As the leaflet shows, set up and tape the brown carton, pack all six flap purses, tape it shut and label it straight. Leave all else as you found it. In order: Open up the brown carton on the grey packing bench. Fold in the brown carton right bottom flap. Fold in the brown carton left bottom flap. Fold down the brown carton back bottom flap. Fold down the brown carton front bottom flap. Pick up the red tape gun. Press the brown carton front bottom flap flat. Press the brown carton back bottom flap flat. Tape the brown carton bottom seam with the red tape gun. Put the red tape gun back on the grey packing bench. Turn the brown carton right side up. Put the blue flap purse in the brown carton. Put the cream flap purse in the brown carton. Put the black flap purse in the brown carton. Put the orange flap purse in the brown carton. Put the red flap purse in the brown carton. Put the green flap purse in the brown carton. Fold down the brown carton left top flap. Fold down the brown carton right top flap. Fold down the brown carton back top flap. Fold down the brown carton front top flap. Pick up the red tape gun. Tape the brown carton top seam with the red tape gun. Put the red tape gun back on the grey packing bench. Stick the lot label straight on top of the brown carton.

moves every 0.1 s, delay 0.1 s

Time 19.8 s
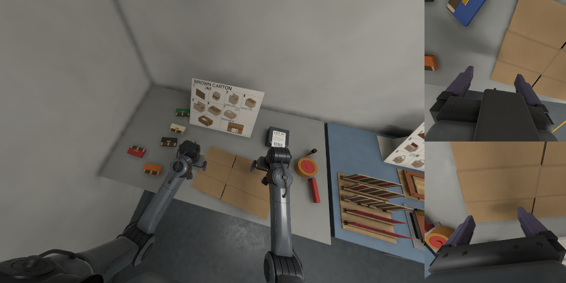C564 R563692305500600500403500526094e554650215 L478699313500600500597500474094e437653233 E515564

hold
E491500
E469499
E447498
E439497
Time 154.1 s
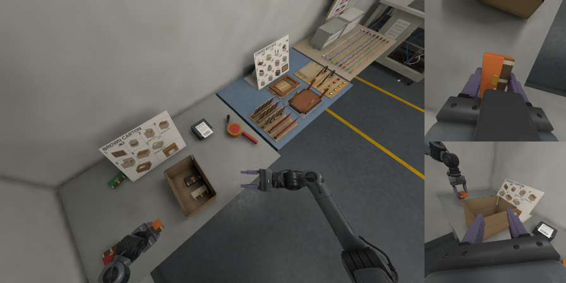C563 R533678294402516507501466594050e609637221 L430716243501598520565515426058e434630148 E500563

L537471540502502499500
L539474542502503499500
L539478543502503499500
L540481544503503498500
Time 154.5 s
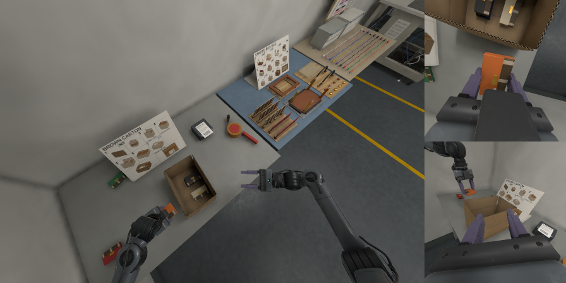C563 R533678294402516507502466594050e609637221 L447703260503597524563516424058e426638160 E500563

L541486545504504498500
L541492547505505497500
L540498549507506497500
L538502545508506497500
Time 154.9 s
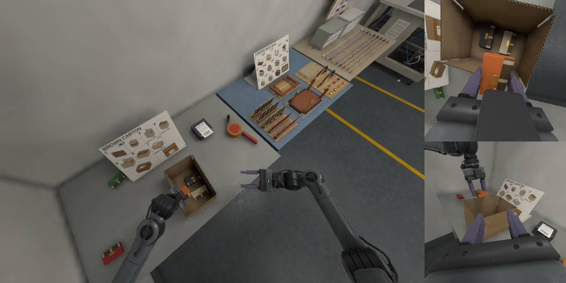C563 R533678294402516508502466594050e609637221 L464697280507596529559519421058e423648182 E500563

L522502528506503498500
hold
hold
hold
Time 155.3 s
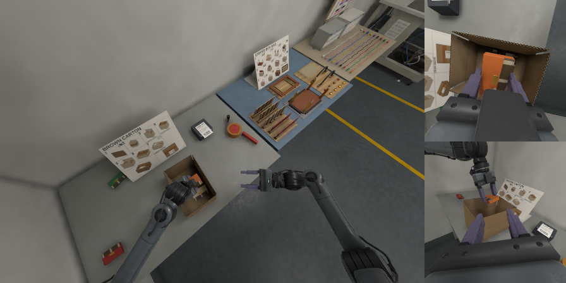C563 R533678294402516507502466594050e609637221 L475698293511593536555524420058e425651194 E500563

hold
hold
hold
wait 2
L504522499494500502500
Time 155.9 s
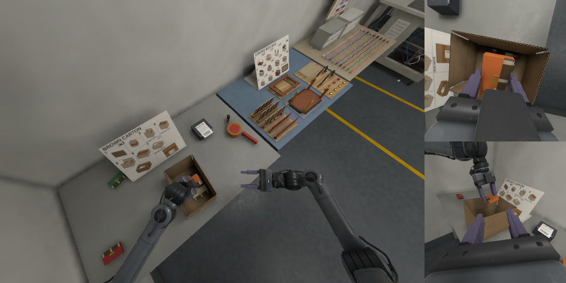C563 R533678294402516507501466594050e609637221 L474698293511593536555524420058e425651194 E500563

L508544498487500505500
L510551498484500506500
L509549497484501505500
L509549496486501504500
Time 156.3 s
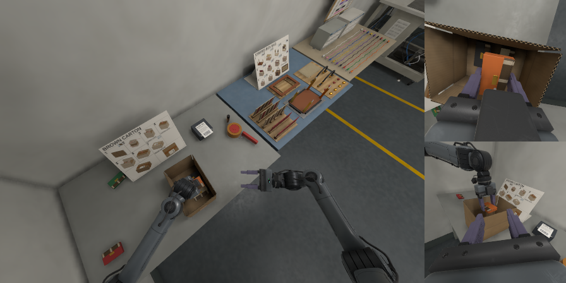C563 R533678294402516507502466594050e609637221 L477713292506598521554514417058e431653201 E500563

L509549496488500504500
L507549495492500503500
L505547495495500502500
L502538495
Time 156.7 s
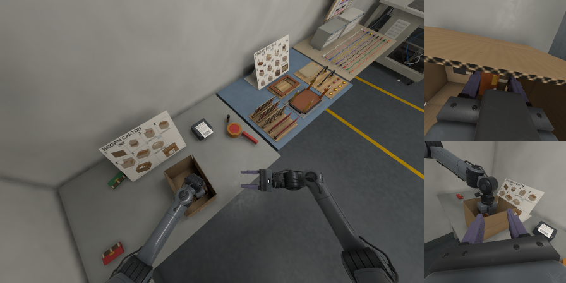C563 R533678294402516507502466594050e609637221 L481735291500600502553502415058e440653213 E500563

L501526498500500500513
L501514499
hold
hold
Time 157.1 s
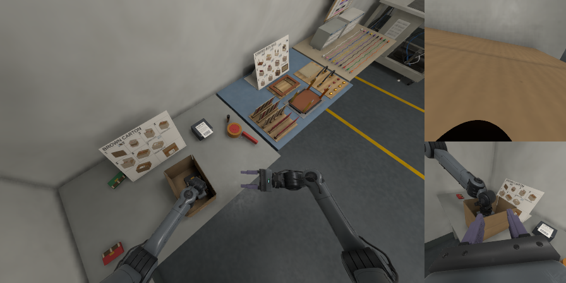C563 R533678294402516507502466594050e609637221 L482748289499600500553501415059e443652218 E500563

hold
hold
L498474503501500499500
L496448505503500499500
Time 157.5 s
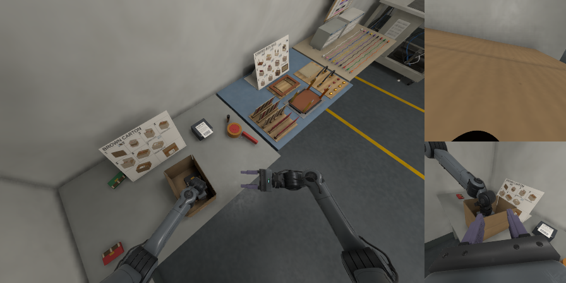C563 R533678294402516507501466594050e609637221 L482747289499600501553501415071e443652218 E500563

L492440506508500498500
L491441506513500496500
L490440505518500494500e474498464
L487441504520499493506e469494463
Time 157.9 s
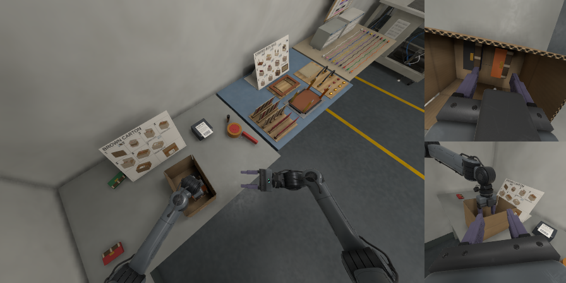C563 R533678294402516507501466594050e609637221 L479720292504599516554511416071e435653207 E500563

L475450494517499495500e465491462
L462460485512498498500e467487458
L454473475507498501500e476485454
L449482471503498503500e488483451
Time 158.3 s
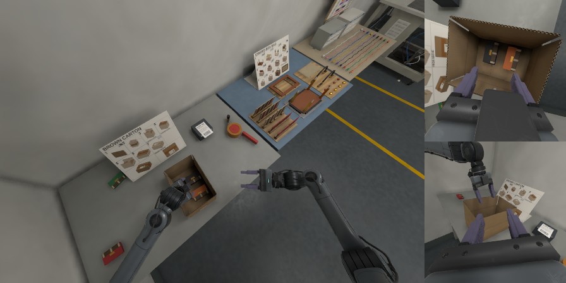C563 R533678294402516507501466594050e609637221 L466700288509592538556526422077e421650189 E500563

L447490469500498504500e503482450
L446495468498499505500e519483453
L447503467496500505500e531486461
L447510466494500506500e535490472
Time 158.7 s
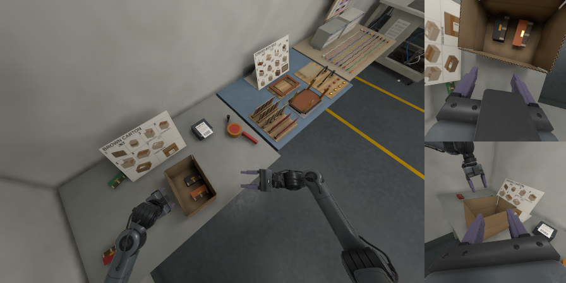C563 R533678294402516507501466594050e609637221 L443696274503593537556529422077e423642168 E500563

L449516465492501506500e531493483
L451520464491501506500e521496492
L452524465491501505500e507498496
L454528465491501504500e495498497
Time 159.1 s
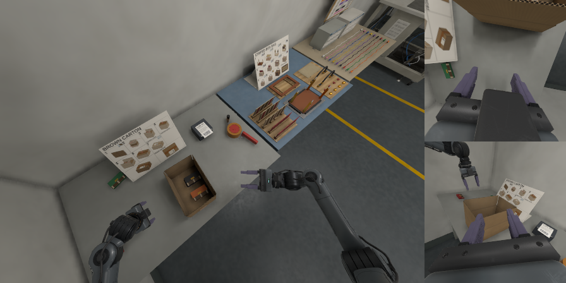C563 R533678294402516507501466594050e609637221 L421704259496596526553524419077e437639159 E500563

L455530465491501504500e487497497
L457531465491500503500
L458532466492500502500
L459532466492499501500
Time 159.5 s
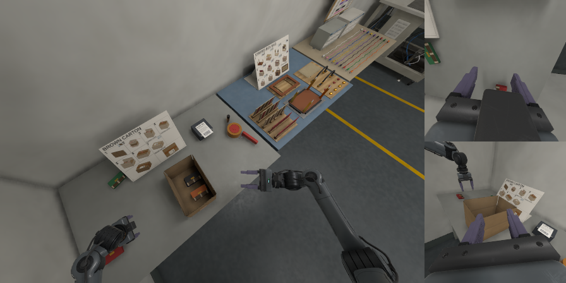C563 R533678294402516507501466594050e609637221 L402717243491599513551516415077e433638158 E500563

L459531465493499500500
L460530465494498499500
L460529463495497498500
L460527463497497497500
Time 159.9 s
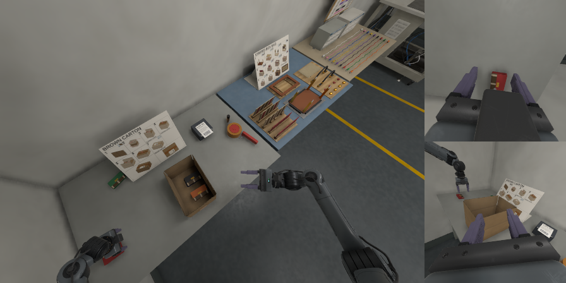C563 R533678294402516507501466594050e609637221 L384731228492600503553507415077e423636158 E500563

L460525462498496495500e481499508
L462521464499495495500e481500510
L477512479500497497500
L492504493
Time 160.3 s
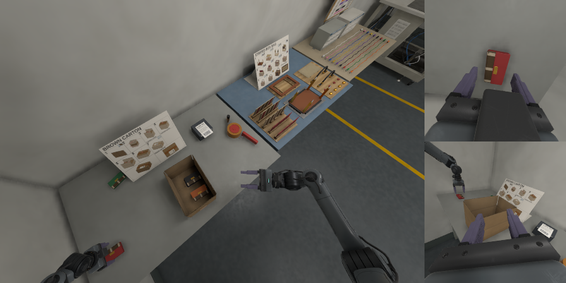C563 R533678294402516507502466594050e609637221 L367742212499600500558501419077e415636161 E500563

hold
hold
L500512500
L501524500
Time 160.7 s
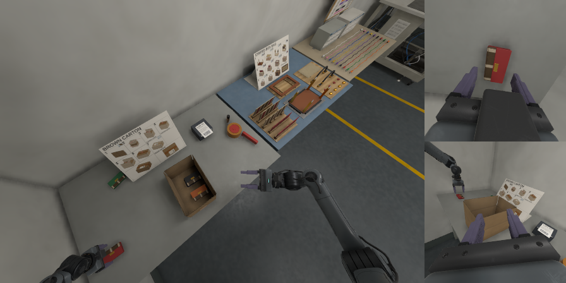C563 R533678294402516507501466594050e609637221 L366742212499600501558501419077e413636162 E500563

L501528500500499500500
L500526500
L500515500
L500504500
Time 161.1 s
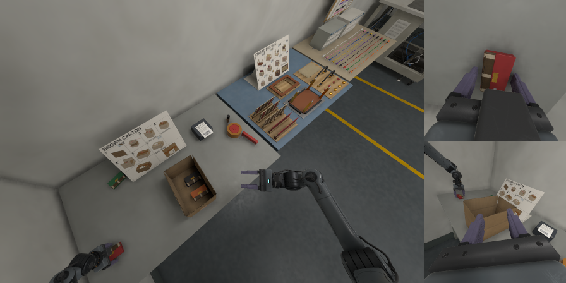C563 R533678294402516507501466594050e609637221 L367754212499600500559501419077e411638167 E500563

hold
L500500500500500500496
hold
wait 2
L500500500500500500496
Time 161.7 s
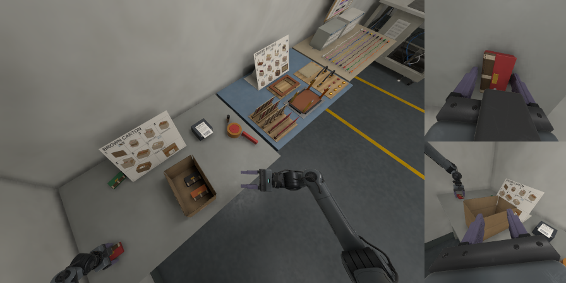C563 R533678294402516507501466594050e609637221 L367754212499600501559501419073e411639168 E500563

hold
L500500500500500500496
hold
L500500500500500500496
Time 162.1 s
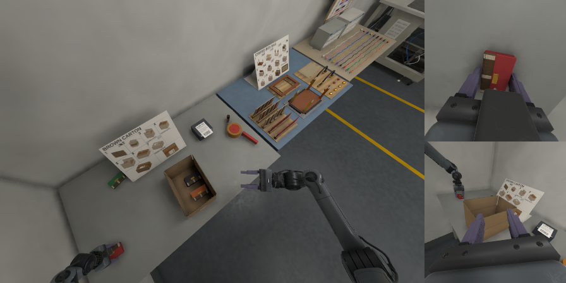C563 R533678294402516507501466594050e609637221 L367754212499600501559501419065e411639168 E500563

hold
L500500500500500500496
hold
L500500500500500500496
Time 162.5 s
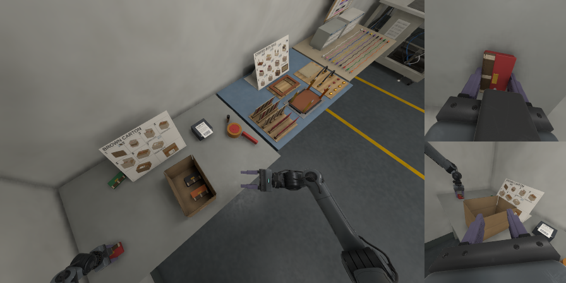C563 R533678294402516507501466594050e609637221 L367754212499600501559501419058e411639168 E500563

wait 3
L506478507502500500500
L514456515506501500500e519492476
L524453524508502500500e526494476
L533460533510502500500e528497483
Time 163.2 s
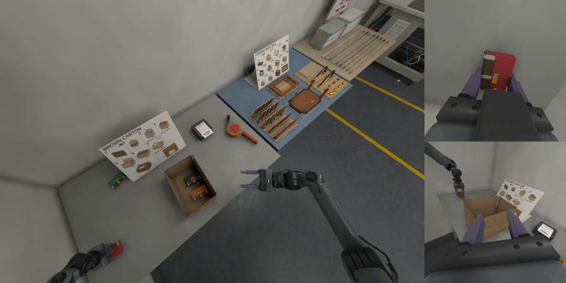C563 R533678294402516507501466594050e609637221 L370745215499600505558504419058e415637162 E500563

L538464539510501501500
L540467539508501501500
L542469540507501501500
L542470541506501501500
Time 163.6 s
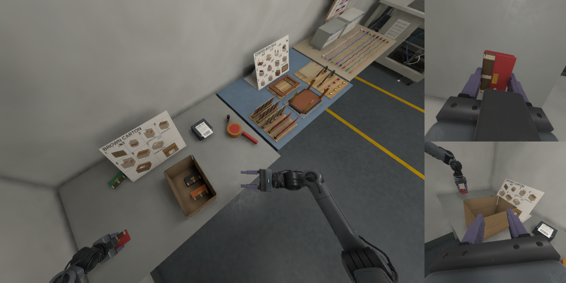C563 R533678294402516507501466594050e609637221 L385729230497598518556516419058e427636156 E500563

L542472541505500501500e523506504
L543474541505500501500e522507507
L544475541504500500500e517507509
L543476541503501500500e509506510
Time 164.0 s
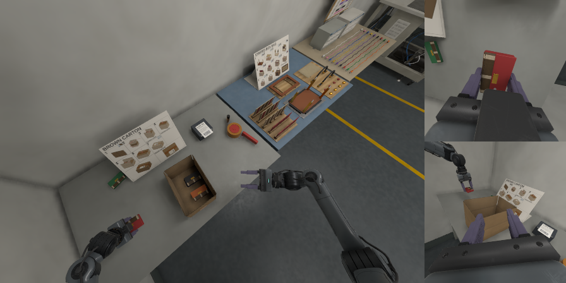C563 R533678294402516507501466594050e609637221 L404716248496597526556524420058e437638158 E500563

L543478541503501500500e499506510
L544479542503500500500e485508512
L545480542503500500500e473510519
L546482542502501499500e467513529
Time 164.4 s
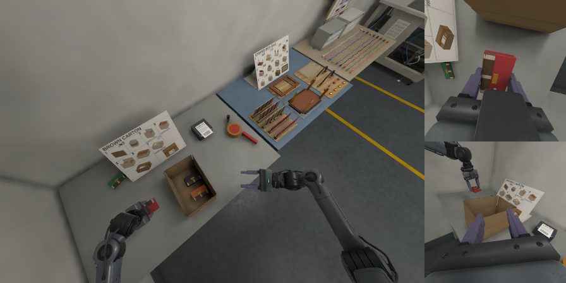C563 R533678294402516507501466594050e609637221 L423706266496595530555527421058e436641163 E500563

L546485541502501498500e472515539
L547487542502501497500
L549489543502502496500
L549492543502502495500
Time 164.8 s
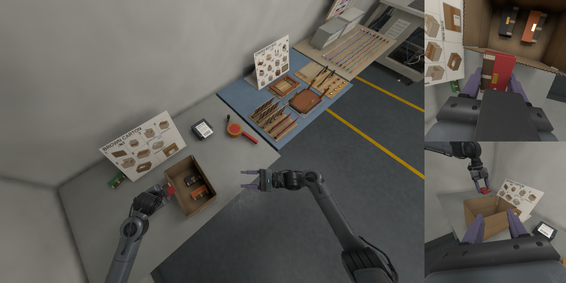C563 R533678294402516507502466594050e609637221 L443699285498595533555528421058e424647179 E500563

L549498543502502492500
L546502540502503490500
L529502525
L509500508501501498500
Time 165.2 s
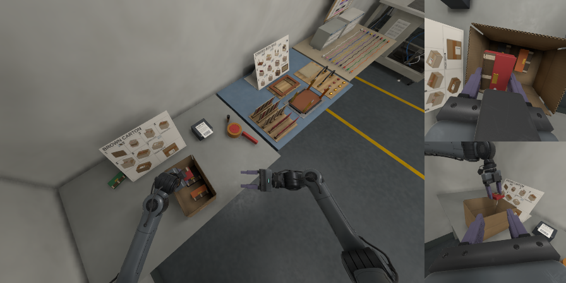C563 R533678294402516507502466594050e609637221 L464698304510593535555524420058e435653197 E500563

hold
hold
hold
hold
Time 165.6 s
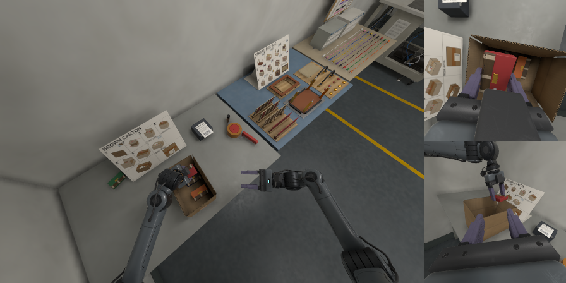C563 R533678294402516507501466594050e609637221 L467698306512593536555524420058e437653199 E500563

L501521502494500502500
L503541504488500504500
L505546506486500505500
L504545505486500505500
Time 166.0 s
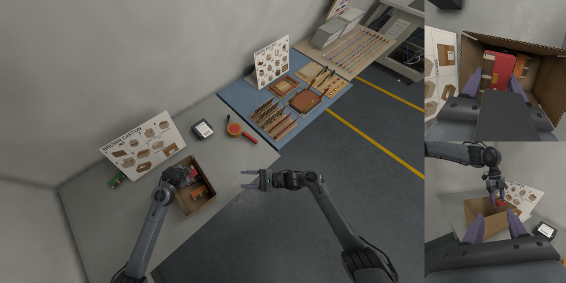C563 R533678294402516507502466594050e609637221 L467707306509596527554518418058e437653205 E500563

L504545505486500505500
L503544505487500504500
L501545506490500503500
L499543506494500502500
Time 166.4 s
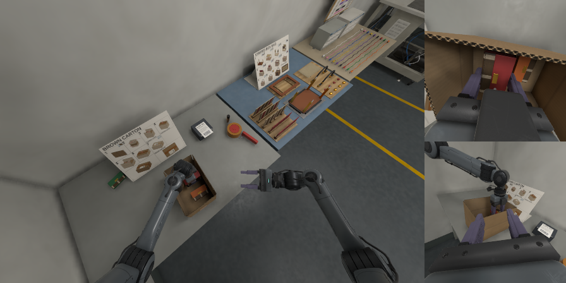C563 R533678294402516507502466594050e609637221 L469727309502600506553504416058e441652222 E500563

L498533504
L498522501499500501513
L499511499
L501503500
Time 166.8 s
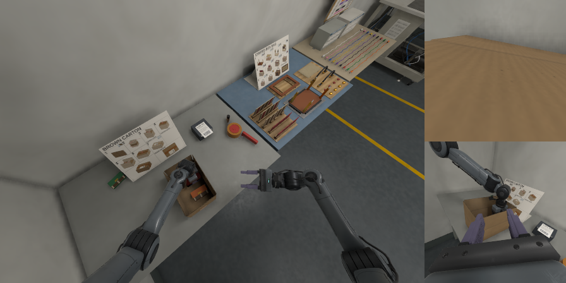C563 R533678294402516507502466594050e609637221 L468742311499600500553500415058e443649233 E500563

hold
hold
hold
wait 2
L501475497502500499500
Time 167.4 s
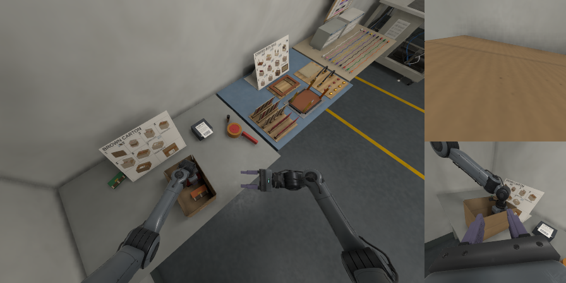C563 R533678294402516507501466594050e609637221 L469743311499600500553501415071e444649233 E500563

L502450495506500498500
L500442493512500496500
L498443494517499494500
L496442494519499494500
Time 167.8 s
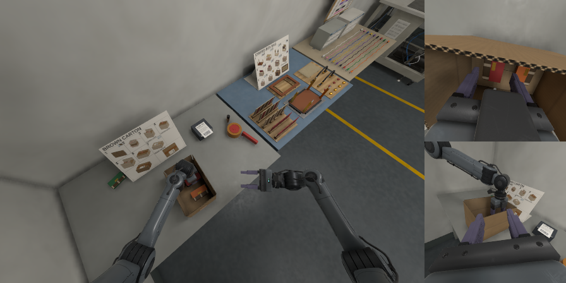C563 R533678294402516507501466594050e609637221 L469726309503599510553507416071e440652219 E500563

L490443494519499496500e481500455
L472454494512496503500
L454468493504492509500
L442479496501493510500
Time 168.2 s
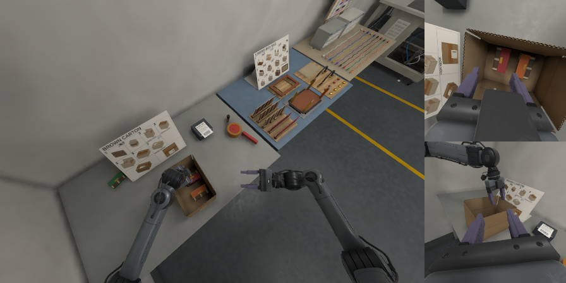C563 R533678294402516507501466594050e609637221 L463703306505594534556525421071e430653202 E500563

L440488497499495508500
L440495497498496506500
L439497499498497505500
L438499499497497504500
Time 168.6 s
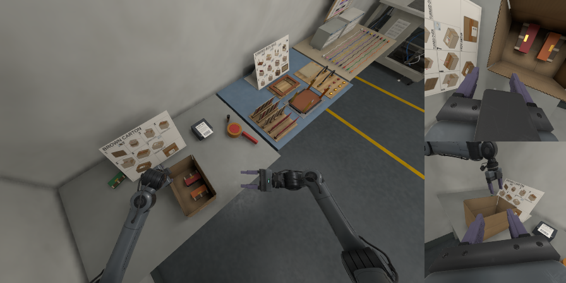C563 R533678294402516507501466594050e609637221 L437696304491594533559532426071e422651198 E500563

L438500499496497503500
L439501499495496503500
L439501499493495503500
L438500499490494504500
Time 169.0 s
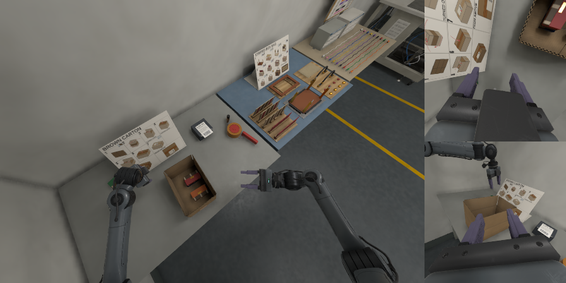C563 R533678294402516507501466594050e609637221 L410696303485595527561531427071e429652199 E500563

L443500498489494503500
L464500499493496502500
hold
L501500499
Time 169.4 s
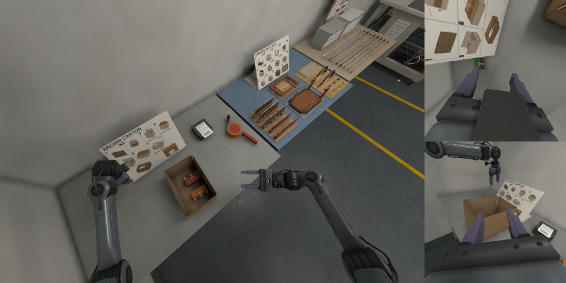C563 R533678294402516508502466594050e609637221 L388696303480597513566523428071e425652210 E500563

hold
L499500501
R500504500e500504500 L500504500e499503500
R500510500e500510500 L500510500e499510500
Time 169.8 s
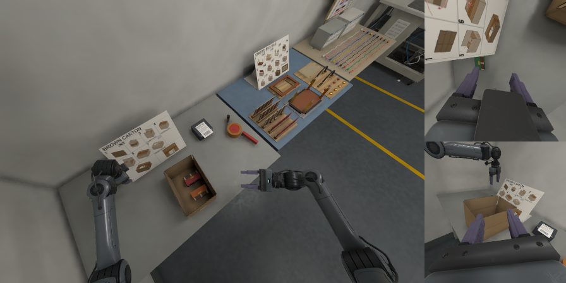C563 R533678294402516507501466594050e609637221 L388697303479597513566523428071e424652210 E500563

R500517500e500517500 L500517500e499517500
R500522500e500521501 L500523500e499520500
R500525500e499521502 L500526500e499521499
R500525500e499521502 L500524500e499520499
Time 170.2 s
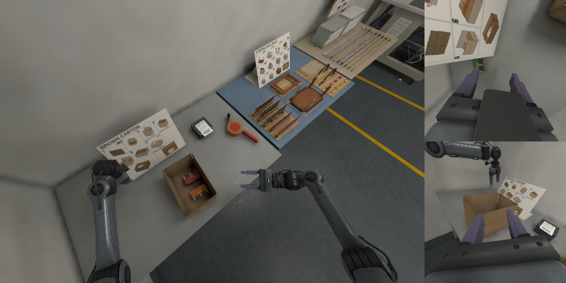C563 R533679294402516507501466594050e609637221 L388697303479597513566523429071e424652210 E500563

R500522500e500520500 L501521500e500520500
R500519500e500520499 L500519500e500520500
R500519500e500520499 L500519500e500520500
R500520500e500520500 L500520500e500520500
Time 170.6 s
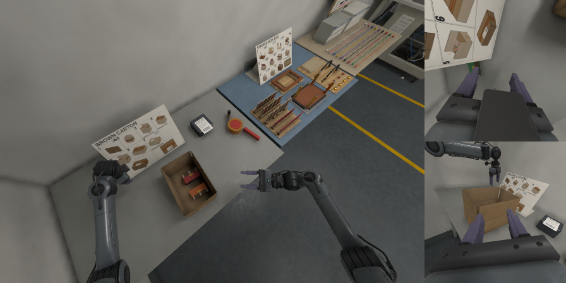C563 R533680294402516507502466594050e609638222 L388698303479597513566523429071e424652209 E500563

R500519500e501520500 L500519500e500520500
R500519500e501520499 L500519500e500520500
R500520500e500520500 L500520500e500520500
R500518500e500520499 L500518500e500520500
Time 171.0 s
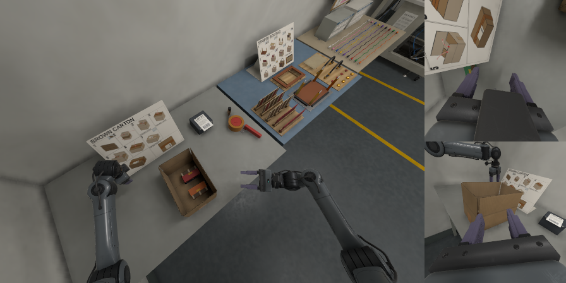C563 R533680294402516507501466594050e609637222 L388698303479597513566524429071e424652209 E500563

R500511500e501518497 L500511500e501518501
Le501510501
R500501500
hold
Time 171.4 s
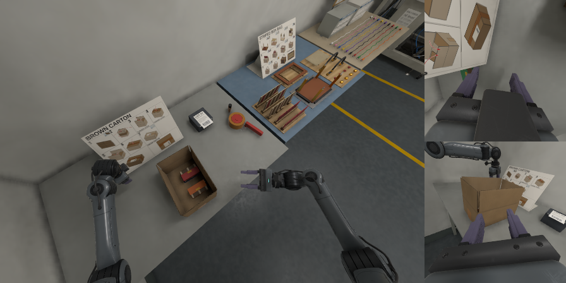C563 R533678294402516507501466594050e609637221 L388696303479597513566523428071e424652210 E500563

hold
hold
L476509495500497495506
L451518490500494491500
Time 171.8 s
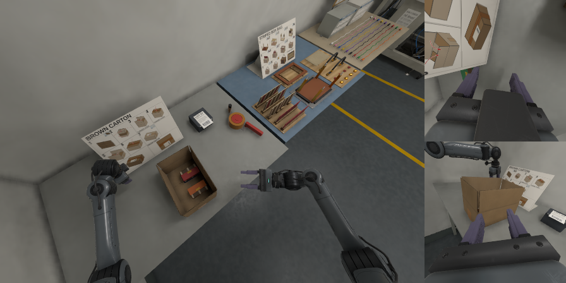C563 R533678294402516507501466594050e609638221 L388696303479597513566523429071e424652210 E500563

L443522492499494489500
L444521499499494489500
L447518510498495490500
L451516518496496492500
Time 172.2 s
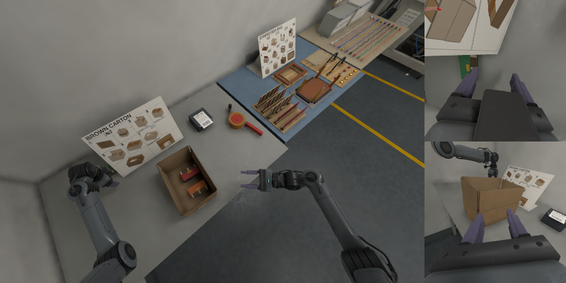C563 R533678294402516507502466594050e609638221 L365705300494599511575512435077e424650224 E500563

L457511523494496496500
L464507522492497500500
L478503512494498502500
hold
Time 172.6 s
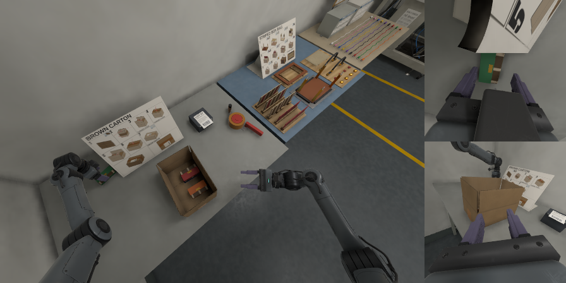C563 R533678294402516508502466594050e609638221 L347711309501600502579500438077e404637241 E500563

hold
hold
L499500501
hold
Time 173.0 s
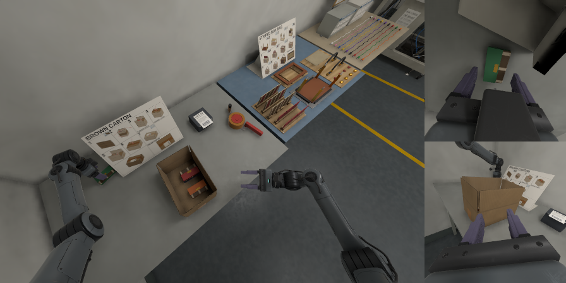C563 R533678294402516507501466594050e609638221 L345711309500600500579500439077e401635243 E500563

L500507499
L502518499
L502526499
L502528499
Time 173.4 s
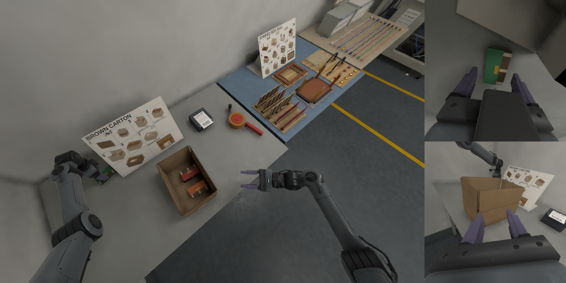C563 R533678294402516507501466594050e609638221 L345715309500600500579500439077e401635243 E500563

L501521499500500500500
L501510499
hold
hold
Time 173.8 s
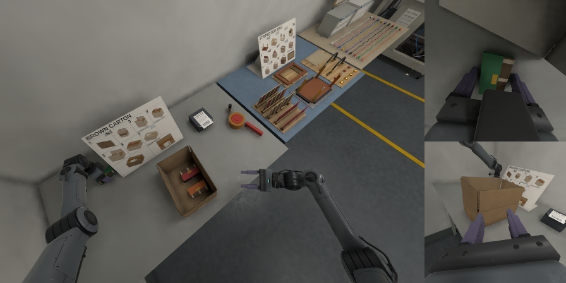C563 R533678294402516507502466594050e609638221 L346723309500600500579500439077e398632246 E500563

L500500500500500500496
hold
hold
L500499500500500500496
